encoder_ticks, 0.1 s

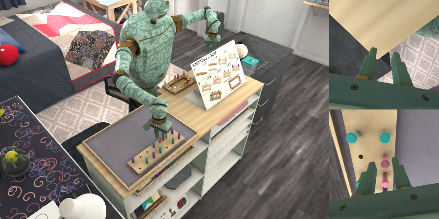R joints 107 55 -99 54 129 -106 -63, 589 -512 63, 0 0 -100, -99 -11 0, 29. L joints 100 82 -78 136 137 -120 -144, 358 331 102, -1 0 -100, -86 -50 0, 28. Torso joints 237. Base. Camera 1181 -1167 1050, -48 56 -67, 77 64 -2
3266,2670,923,2667,3511,845,1326,29,3181,2980,1163,3596,3612,684,406,28,237,0,0,2048

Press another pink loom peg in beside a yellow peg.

3253,2671,926,2668,3501,862,1319,29,3181,2980,1163,3596,3612,684,405,28,237,0,0,2048
